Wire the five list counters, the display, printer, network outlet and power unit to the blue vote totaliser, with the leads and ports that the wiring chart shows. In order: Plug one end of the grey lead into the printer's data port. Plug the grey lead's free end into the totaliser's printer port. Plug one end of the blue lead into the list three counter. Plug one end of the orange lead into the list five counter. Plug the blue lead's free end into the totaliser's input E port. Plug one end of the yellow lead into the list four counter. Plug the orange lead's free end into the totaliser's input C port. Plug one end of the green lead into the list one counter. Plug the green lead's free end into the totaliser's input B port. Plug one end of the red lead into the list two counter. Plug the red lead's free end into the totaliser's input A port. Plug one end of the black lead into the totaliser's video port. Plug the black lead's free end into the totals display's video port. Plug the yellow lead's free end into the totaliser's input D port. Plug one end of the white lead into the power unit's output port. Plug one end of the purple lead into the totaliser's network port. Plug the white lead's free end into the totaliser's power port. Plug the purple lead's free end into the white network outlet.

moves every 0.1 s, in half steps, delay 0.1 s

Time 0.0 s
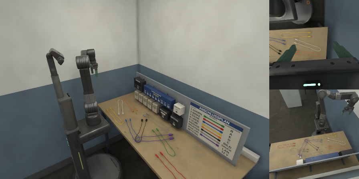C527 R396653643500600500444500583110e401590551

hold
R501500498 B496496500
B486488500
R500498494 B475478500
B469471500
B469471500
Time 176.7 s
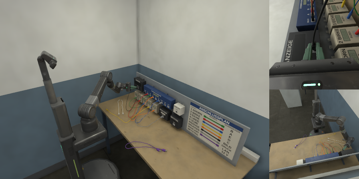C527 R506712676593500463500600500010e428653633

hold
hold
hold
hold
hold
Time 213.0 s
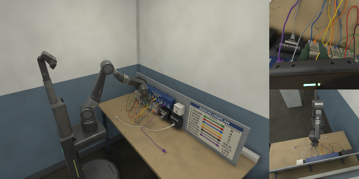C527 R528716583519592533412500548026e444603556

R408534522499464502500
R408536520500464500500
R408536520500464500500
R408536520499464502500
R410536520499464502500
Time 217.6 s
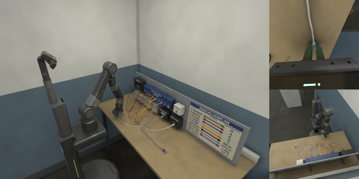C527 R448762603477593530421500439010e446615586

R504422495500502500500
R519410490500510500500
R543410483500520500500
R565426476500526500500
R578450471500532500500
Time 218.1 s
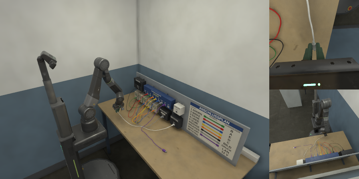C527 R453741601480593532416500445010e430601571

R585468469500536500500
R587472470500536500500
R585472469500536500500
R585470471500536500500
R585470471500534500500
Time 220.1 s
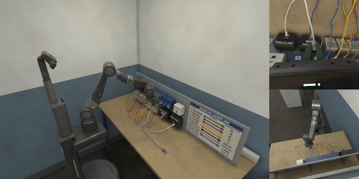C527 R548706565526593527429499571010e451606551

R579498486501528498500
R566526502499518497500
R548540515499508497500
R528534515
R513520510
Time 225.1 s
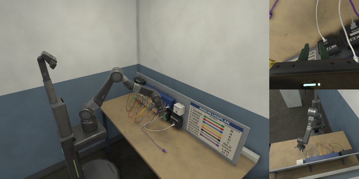C527 R564720532537593501499499600029e464616545

R486542426498538499500
R486542428498538499500
R486542426500536500500
R486542426500536500500
R486542426498536499500
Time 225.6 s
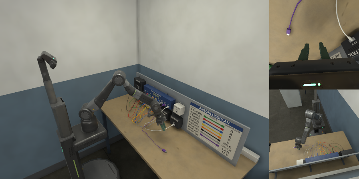C527 R561733512535593488534499594029e469620538

R486542428497536501500
R486542428500538500500
R487540428500536500500
R488538433500534500500
R490530444498528499500
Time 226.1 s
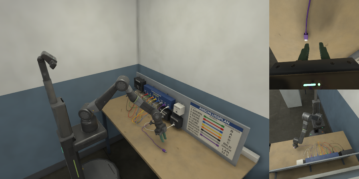C527 R557745491528593477564500577029e476628530

R491520462498518499500
R493510480500510500500
R495502491
hold
hold
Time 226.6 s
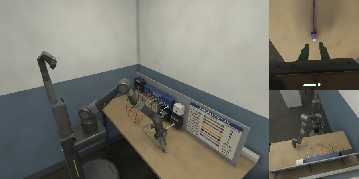C527 R556749484525593473573500568029e479632526

hold
R499514502498502499500
R500532500498504499500
R500546500
R500548500501502498500
R497540501
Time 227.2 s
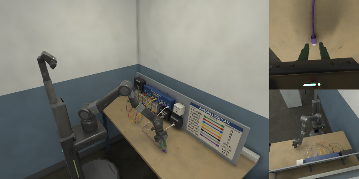C527 R556757484525593472574500567029e482636525

R497528501
R497514501
hold
hold
R498498499498500499470
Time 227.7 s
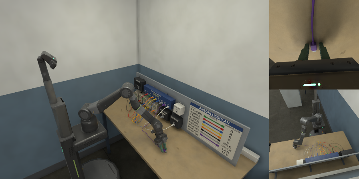C527 R556763484525593472575500566029e484641525

R498498499
R497498501500500500500
hold
R497494501
R497478501
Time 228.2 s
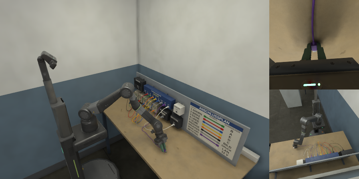C527 R556763484525593472575500566015e485641525

R496458500
R496428500500498500500
R494406504500496500500
R490392513500488500500
R486392520500478500500
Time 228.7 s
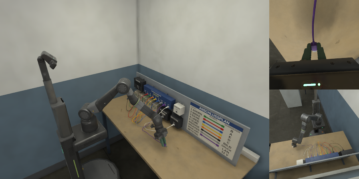C527 R556745484526593472573500569015e478631526

R480402524500470500500
R476416527499466502500
R477422530499464502500
R479426531500464500500
R481432531502464501500
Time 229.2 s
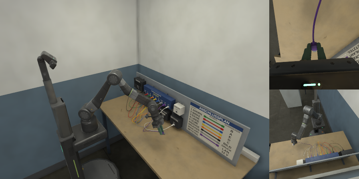C527 R551720492533592481549501587015e462614530

R487436533502464501500
R495444539500464500500
R502452544500462500500
R513462548500462500500
R523472552500464500500
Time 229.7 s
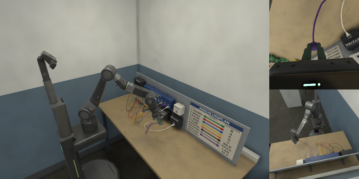C527 R551704504538593495511501599015e451606533

R531484557499464502500
R539490560501464503500
R543492564502464501500
R545496565500464500500
R545496565500464500500
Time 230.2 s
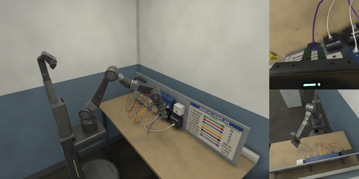C527 R561702519536593507480500598015e456609536

R547498566500464500500
R549504567500464500500
R550512565500468500500
R548530553501478498500
R541544542503488499500
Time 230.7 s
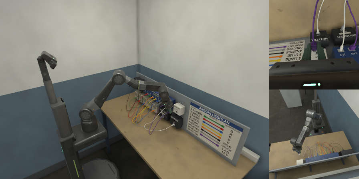C527 R576704537531594517450501586015e469619541

R532542528
R521530517
R508514507
hold
hold
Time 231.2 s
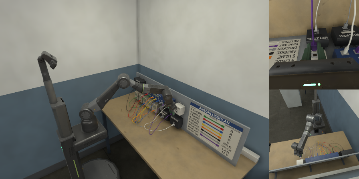C527 R583713542531593519447500585015e477629543

hold
R506498507500498500500
R516498513501496498500
R522498515
R518496514
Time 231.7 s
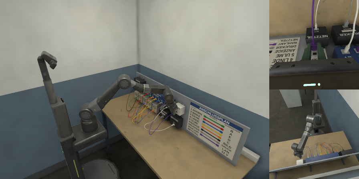C527 R586713544531593520445500584015e479630544

R516496513
R516496513
R518498514
R518498514
R515498512
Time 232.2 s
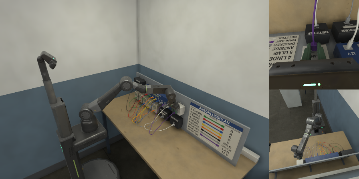C527 R590713546530593520445500584015e482636545

hold
hold
R501498503
R494498498
hold
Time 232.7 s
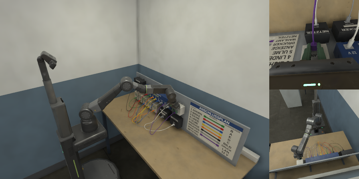C527 R591713547531593520445500584015e483636546

hold
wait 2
R494496500
hold
R493496497
hold
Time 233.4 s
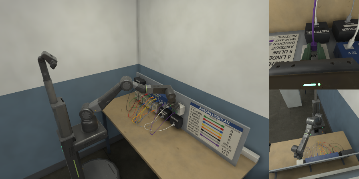C527 R591713547532593520446500584015e482635545

hold
R493496497499498502514
hold
hold
hold
hold
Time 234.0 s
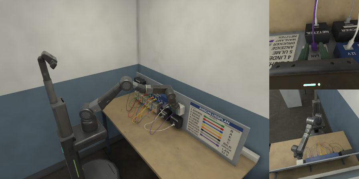C527 R590713546531593521445500583029e482635545

hold
R496490500
R489474496
R471458486
R451446478
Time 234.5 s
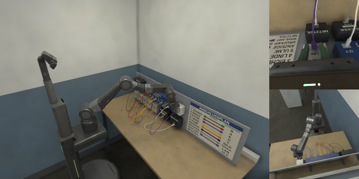C527 R589709545531593520445500583029e481634545

R427446473
R407462474
R396476476
R392482479500500500500
R392484479
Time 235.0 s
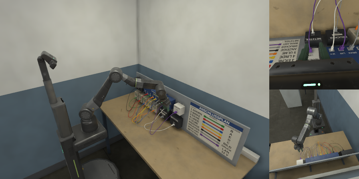C527 R566699539531593521445500583029e463615542

R390484478
R396484480
R404484482
R422488486
R444492491
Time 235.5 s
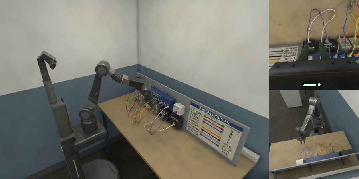C527 R538695534532593521445500584029e440600539

R468496494
R488498497
R496498500
hold
hold
hold
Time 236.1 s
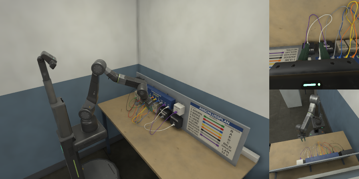C527 R532694532531593520445500583029e433597539

hold
R500500504
hold
hold
hold
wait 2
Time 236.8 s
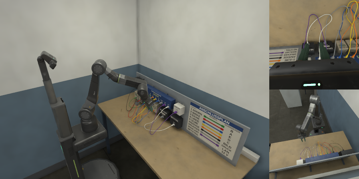C527 R533695533531593520445500583029e434597539

hold
hold
hold
hold
hold
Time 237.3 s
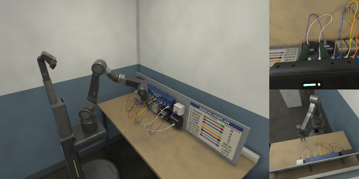C527 R533695533531593520445500583029e434597539

done
